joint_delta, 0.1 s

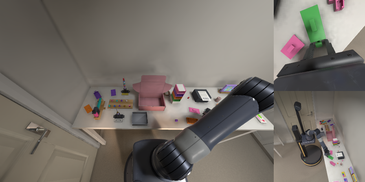R joints 57 56 85 10 25 -23, 358 -438 18, 19 -17 -97, -67 -74 0, 40. Torso joints 529. Base. Head 0 49. Camera 19 152 752, 66 0 -75, 0 -100 0

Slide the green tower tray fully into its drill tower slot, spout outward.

R500500501497498507460 B500500500 E501500
